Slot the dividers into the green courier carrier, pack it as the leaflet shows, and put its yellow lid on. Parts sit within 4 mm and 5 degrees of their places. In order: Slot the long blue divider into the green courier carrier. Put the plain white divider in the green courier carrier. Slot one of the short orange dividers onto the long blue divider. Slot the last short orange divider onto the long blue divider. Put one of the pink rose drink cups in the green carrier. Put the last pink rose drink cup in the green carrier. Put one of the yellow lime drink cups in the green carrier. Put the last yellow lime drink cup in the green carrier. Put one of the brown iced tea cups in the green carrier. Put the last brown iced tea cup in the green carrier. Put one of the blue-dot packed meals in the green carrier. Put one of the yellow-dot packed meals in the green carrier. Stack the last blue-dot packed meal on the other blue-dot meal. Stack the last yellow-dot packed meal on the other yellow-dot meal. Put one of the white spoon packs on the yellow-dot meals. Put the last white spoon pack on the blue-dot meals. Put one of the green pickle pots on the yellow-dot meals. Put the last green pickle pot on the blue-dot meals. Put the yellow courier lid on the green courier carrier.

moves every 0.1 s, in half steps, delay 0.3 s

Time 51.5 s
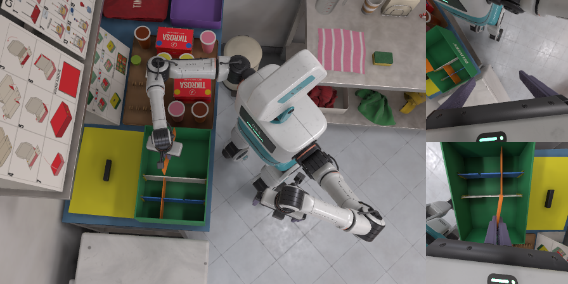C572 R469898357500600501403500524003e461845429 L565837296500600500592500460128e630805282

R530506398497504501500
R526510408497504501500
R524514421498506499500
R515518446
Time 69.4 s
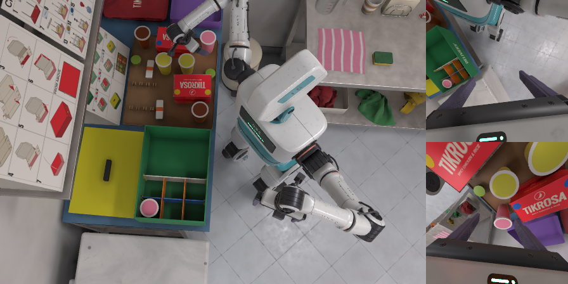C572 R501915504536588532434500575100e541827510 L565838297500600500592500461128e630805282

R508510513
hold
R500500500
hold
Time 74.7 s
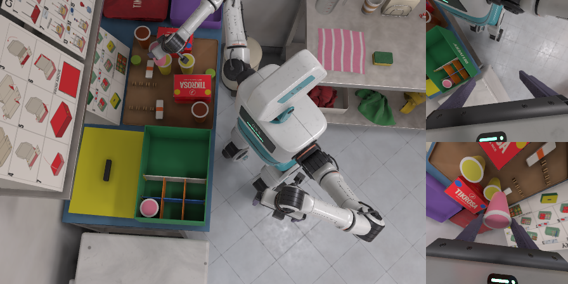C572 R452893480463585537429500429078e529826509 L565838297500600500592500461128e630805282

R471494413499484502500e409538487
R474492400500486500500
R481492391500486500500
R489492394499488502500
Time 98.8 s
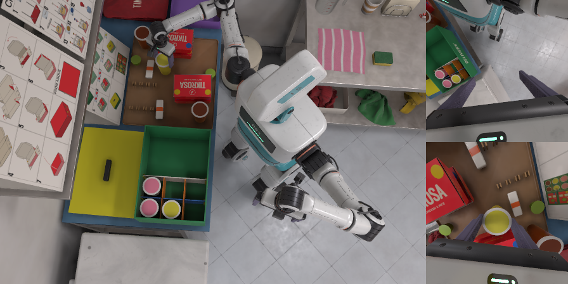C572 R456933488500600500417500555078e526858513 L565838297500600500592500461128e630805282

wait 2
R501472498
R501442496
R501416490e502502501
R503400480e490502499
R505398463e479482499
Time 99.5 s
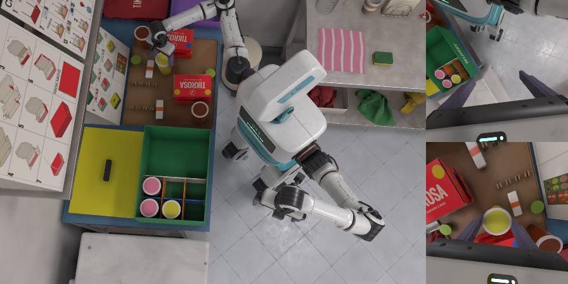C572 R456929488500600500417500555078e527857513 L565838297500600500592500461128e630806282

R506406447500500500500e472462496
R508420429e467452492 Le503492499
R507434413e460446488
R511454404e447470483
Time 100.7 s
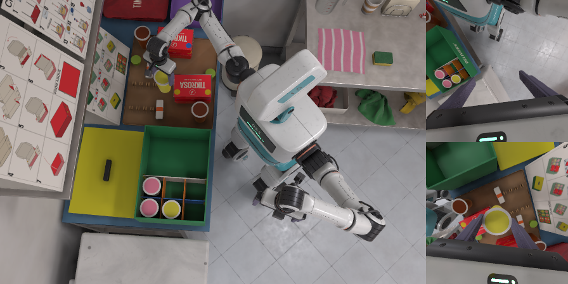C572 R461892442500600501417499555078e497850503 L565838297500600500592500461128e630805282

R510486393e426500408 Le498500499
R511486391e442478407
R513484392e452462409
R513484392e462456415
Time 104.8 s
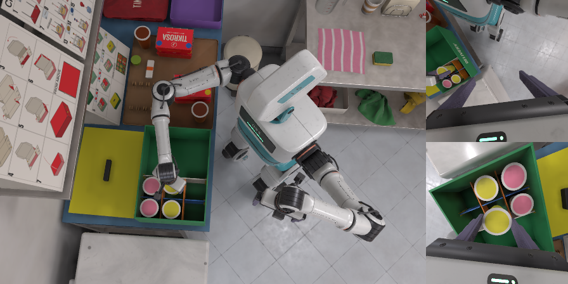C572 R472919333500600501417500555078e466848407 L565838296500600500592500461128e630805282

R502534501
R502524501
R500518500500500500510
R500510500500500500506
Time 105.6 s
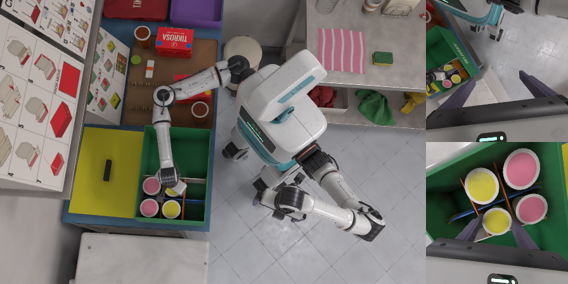C572 R472933333500600501417500555084e466855406 L565838297500600500592500461128e630805282

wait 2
R500474500
R499448504e497468508
R495432526e489460530
R490434552498502499503e482460557
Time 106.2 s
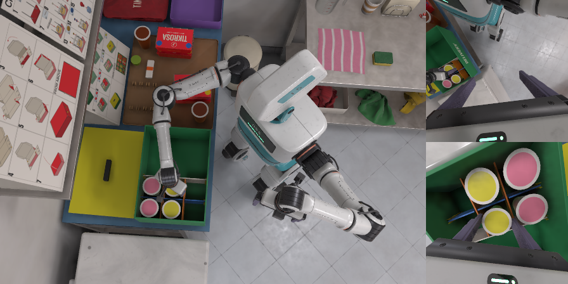C572 R472932333500600501417500555084e466855406 L565838297500600500592500461128e630805282

R483448577498504499500e478472581
R479466596500504500505
R477482606500504500500
R477490606500504500507
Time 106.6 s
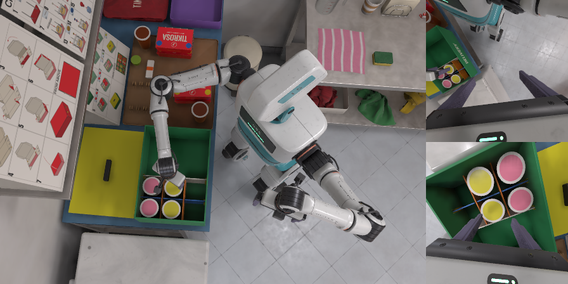C572 R470918340500600499417500556084e464848413 L565838296500600500592500461128e630805282

R479496607502504501500
R478498609502504501500
R478500609500504500500
R476500608500504500503
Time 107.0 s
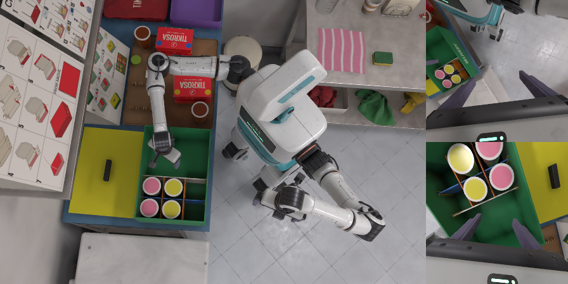C572 R465914366499600498419500559091e461846442 L565838297500600500592500461128e630805282

R477500606500504500500
R477500606500504500500
R477502606502504501500
R478502609502504501504
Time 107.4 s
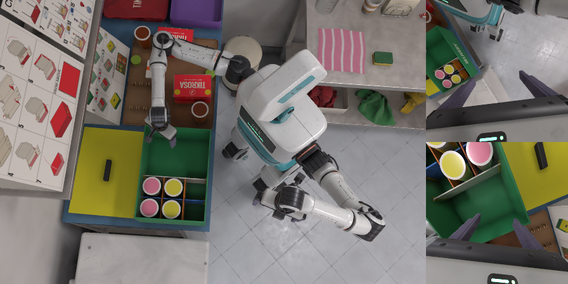C572 R461914387498600497421500561094e464847461 L565838297500600500592500461128e630805282

R478500609500504500500
R477500606500506500500
R477500606
R477500606502504501500
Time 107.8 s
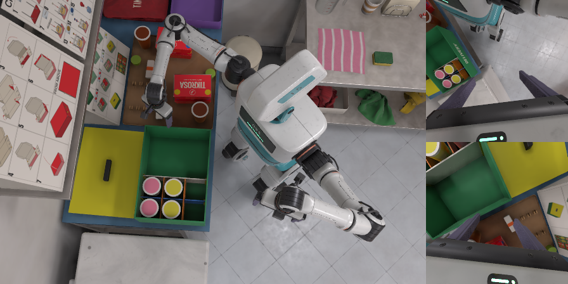C572 R456914410498600497423500563098e475851482 L565838296500600500592500461128e630805282

R477500606499504502500
R477500606499504502500e569516544
R477500606502504501500e560520534
R477500606502506501500
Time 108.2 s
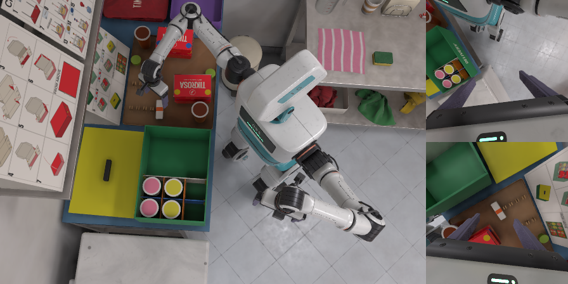C572 R451914434497600496425500566098e491853498 L565838296500600500592500461128e630805282

R477500606499506502500
R476500608499504502500
R477500606500504500500e534512512
R477500606502504501500
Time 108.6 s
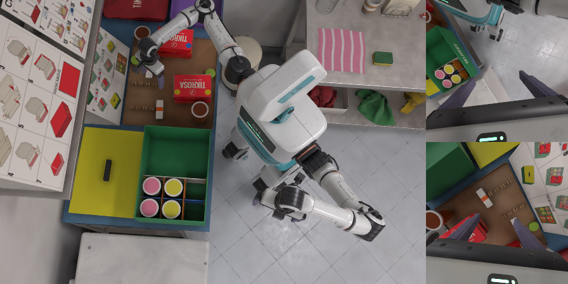C572 R446914457496600496427500568098e505857507 L565838297500600500592500460128e630805282

R477502606501504503500
R477502606501504503500
R477500606499504502500
R477500606499504502500e496504499
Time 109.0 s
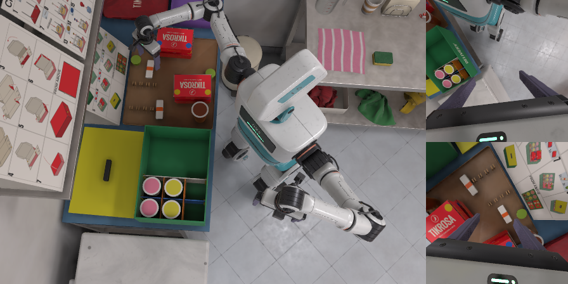C572 R441914484496600495429501571098e514859510 L565838297500600500592500461128e630805282

R477502606502504501500e487504495
R476506604502504501500
R477510596501504503500
R478514579501504503500
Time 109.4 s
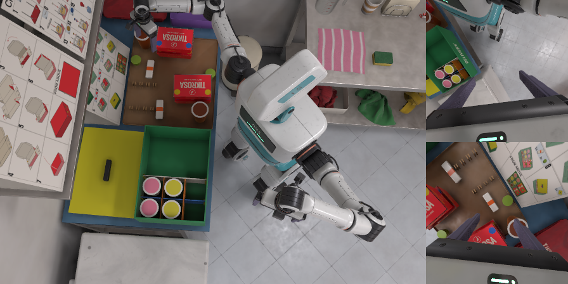C572 R437915504495600493431501572098e515859510 L565838297500600500592500461128e630805282

R485518554
R489518530504502501500
R493512513
hold
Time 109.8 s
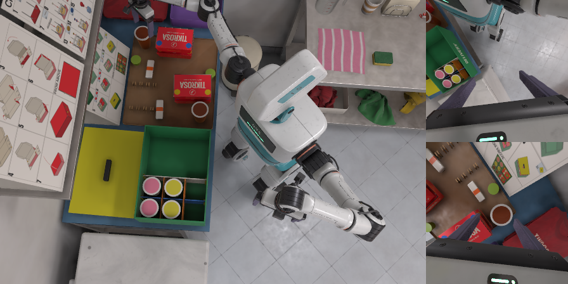C572 R432918525494600493433502574098e508857508 L565838297500600500592500461128e630805282

R498500499
hold
R498502499
R499520497499502502500
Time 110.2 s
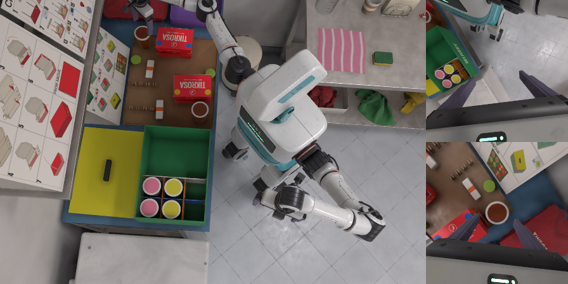C572 R431919526494600494433500575098e507857508 L565838297500600500592500461128e630805282

R498538495
R498548495e500510500
R496548494e494510498
R497538497e494510498
R498526499500500500475e499506497
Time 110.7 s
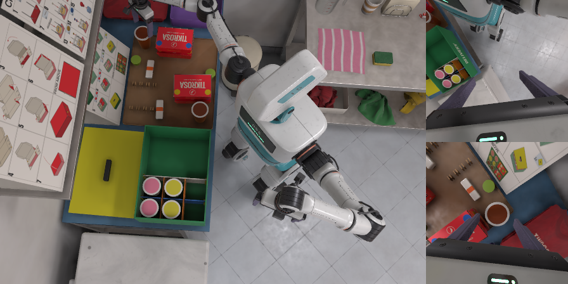C572 R431924526493600494434500575098e508857508 L565838297500600500592500461128e630805282

R500514500
R500506500
R500502500
hold
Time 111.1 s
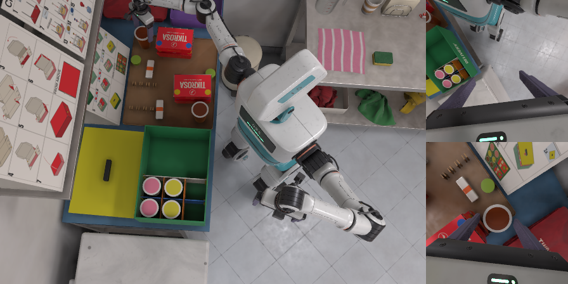C572 R430932525493600494434500575098e507859507 L565838297500600500592500460128e630805282

hold
hold
R500500500500500500493
R500500500500500500504
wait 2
R501474498
R503446492500498500500
R509424469499492502500
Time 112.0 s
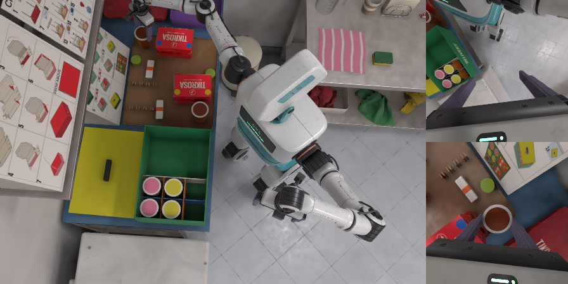C572 R430933525493600494434500575078e507859507 L565838297500600500592500461128e630805282

R516416442499486502500
R524428421500482500500
R526444408498478499500e521506507
R529458400498478499500e515506505
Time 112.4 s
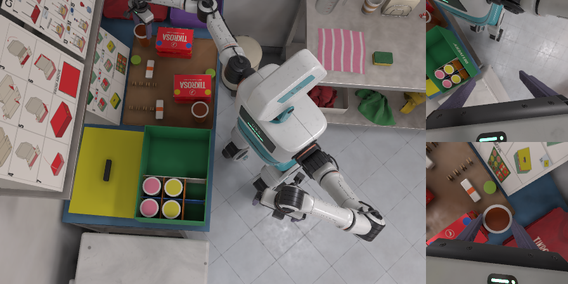C572 R431923522493600494432500574078e509858509 L565838297500600500592500461128e630805282

R529466394498480499500e509504503
R532472392498480499500e502502501
R532476392498480499500e494502498
R531476390498478499500e489500496
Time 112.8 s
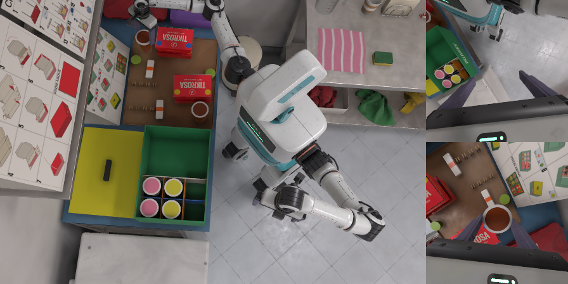C572 R437910503494600494422499563078e515858510 L565838297500600500592500461128e630805282

R532478391498478499500e479500493
R532478391498478499500
R532478391496478499500
R531476390496476499500
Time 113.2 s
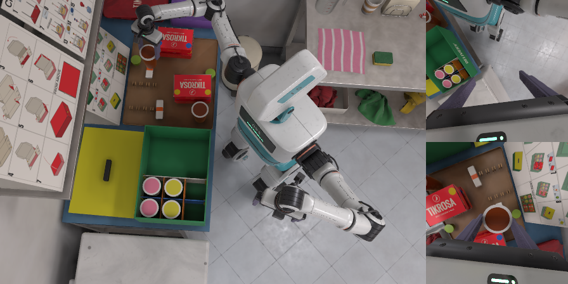C572 R443905481495600493413499550078e514859510 L565837297500600500592500460128e630805282

R531476390498476499500
R532478391499478497500
R532478391499478497500
R532476392498478499500
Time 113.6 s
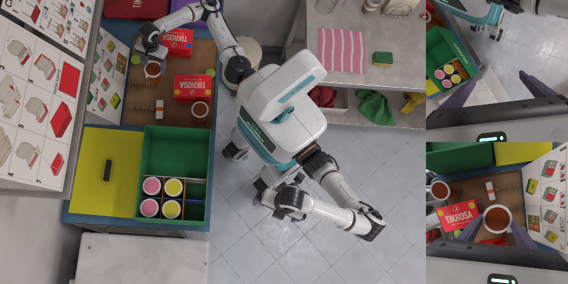C572 R451900454496600492406499533078e505856507 L565838297500600500592500461128e630805282

R532476392497478501500
R532476392498478499500
R531476394498478499500
R531478394500478500500e432472427
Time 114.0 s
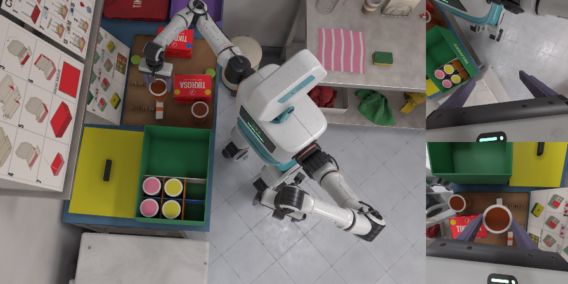C572 R458895431498600492401500517078e490852498 L565838297500600500592500461128e630805282

R531478394498478499500e438466418
R529476394498478499500e443466414
R531476394498478499500
R531476394499478502500
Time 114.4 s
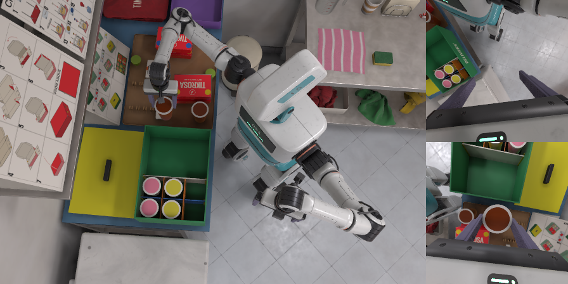C572 R465891408500600492400500500078e475846481 L565838297500600500592500461128e630805282

R531476394497478501500
R531478394498478499500
R532478397498478499500e484472395
R532476397497478501500e493472394
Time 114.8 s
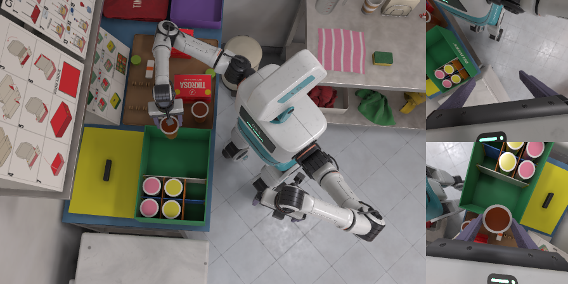C572 R470886387501600492401500485078e467841465 L565838297500600500592500461128e630805282

R531476394497478501500e501474394
R529476394498478499500e510474393
R529476396498478499500
R530478396497478501500
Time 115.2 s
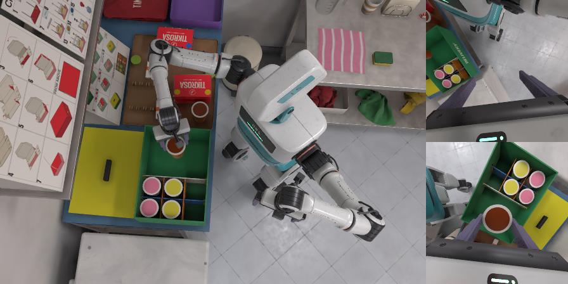C572 R478881361503600492406500467078e463833435 L565837297500600500592500461128e630805282

R531480394497480501500
R529486394497480501500
R529498394497478501500
R527518399497476501500
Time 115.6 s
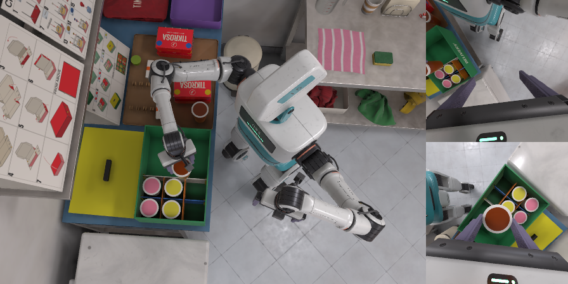C572 R485877338505600493412501452078e468829411 L565838297500600500592500461128e630805282

R525536411497476501500
R516552438497484501500
R506558464
R499544485
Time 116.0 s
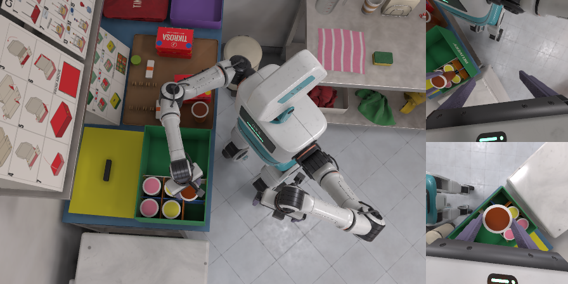C572 R491878318506600494421501439078e477830395 L565838296500600500592500461128e630805282

R499528496
R500512500
hold
hold
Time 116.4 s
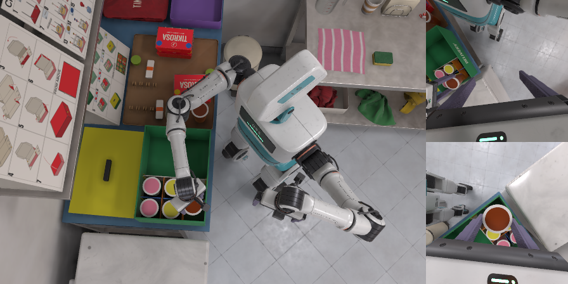C572 R494889309506600493425500434078e481835387 L565838296500600500592500461128e630805282

hold
R497514501
R497534501
R500552500
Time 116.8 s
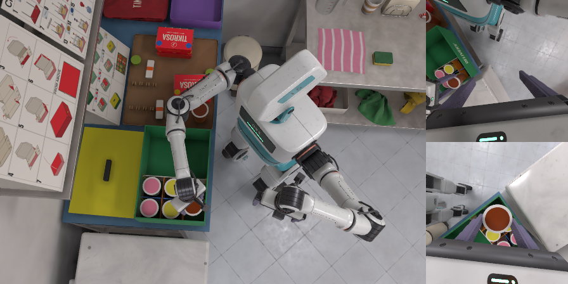C572 R494891309506600493425500434078e481836387 L565838296500600500592500461128e630805282

R500562500
R500568500
R499568502
R499566502
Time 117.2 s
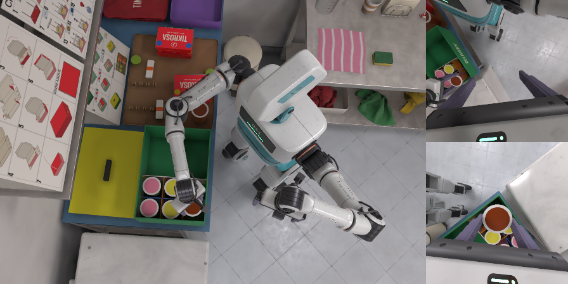C572 R493900309506600493425500434078e479840387 L565838296500600500592500461128e630805282

R500566500
R502566501
R502562501
R500550500
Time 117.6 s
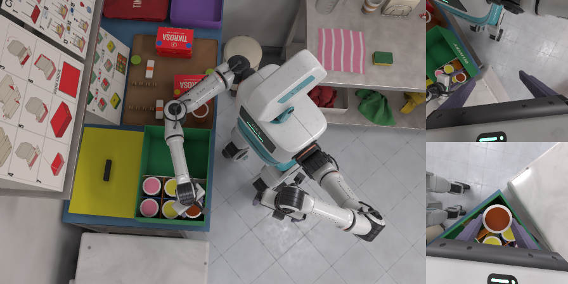C572 R493915309506600493425500434078e478848388 L565838296500600500592500461128e630805282

R500538500
R500528500
R500524500500500500510
R500514500500500500506
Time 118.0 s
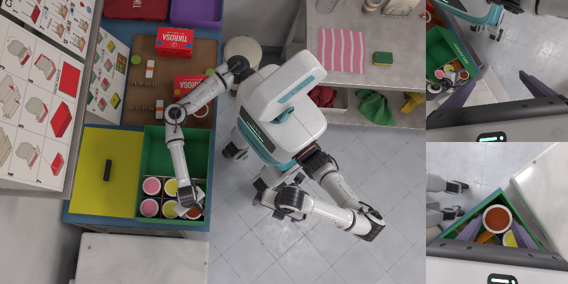C572 R493928309506600493425500434078e478855387 L565838296500600500592500461128e630805282

R500506500
hold
hold
hold
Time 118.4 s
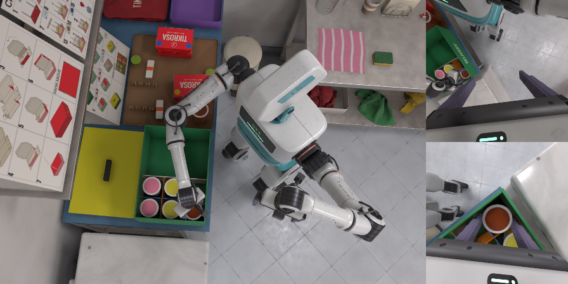C572 R493932309506600493425500434078e478858387 L565838296500600500592500461128e630805282

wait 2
R499474502
R498448506502502501500
R498440518504508499500
R500450536506514500505
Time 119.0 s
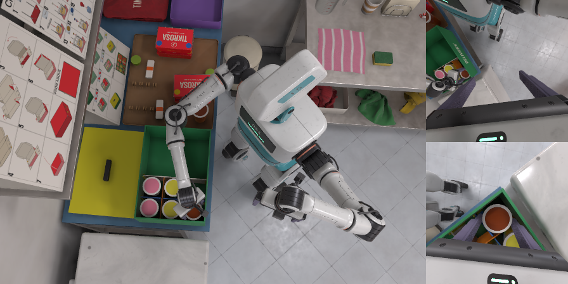C572 R493932309506600493425500434084e478857388 L565838297500600500592500461128e630805282

R501460564511522500500
R500472589515530501508
R500482602515532501500
R499488604515532499503e468480561
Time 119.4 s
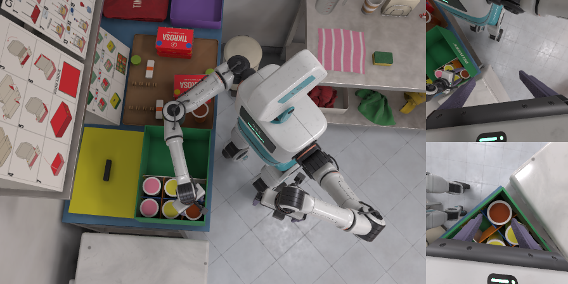C572 R493921313505600495421501438084e476851390 L565838296500600500592500461128e630805282

R501492604517534500500
R502492603519534500503
R502492603519534500500
R500490602517536500500
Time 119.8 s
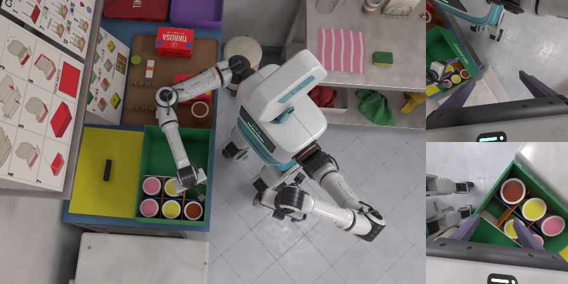C572 R493916336505600505408506461095e467846406 L565838297500600500592500460128e630805282

R502490603517536500500
R504492601517534500500
R502492601517534500500
R502490601517534500500
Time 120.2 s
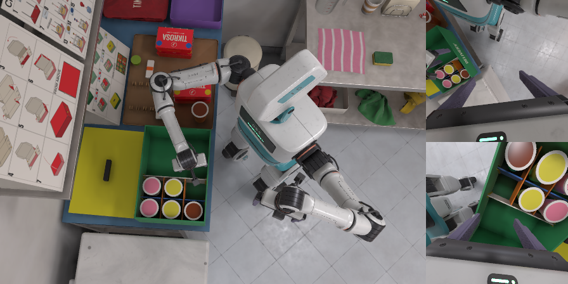C572 R493914356506599514402508484098e463844417 L565838296500600500592500461128e630805282

R504490603519534500500e497492573
R504490603519534500500e502490579
R502490603517536500500
R504492603517536500500
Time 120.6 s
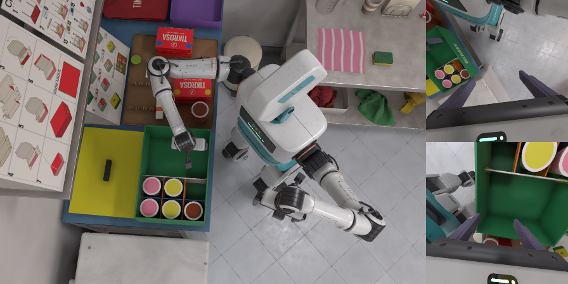C572 R494912378511597523401508511098e461843433 L565838296500600500592500461128e630805282

R507500600517534500500
R510510593517532500500
R511524578513524498500
R510534561509516499500
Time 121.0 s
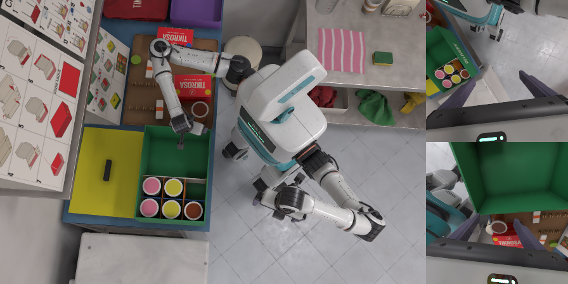C572 R495910403518593531409504541098e463843457 L565838297500600500592500461128e630805282

R509534539
R508526520
R506514508
hold
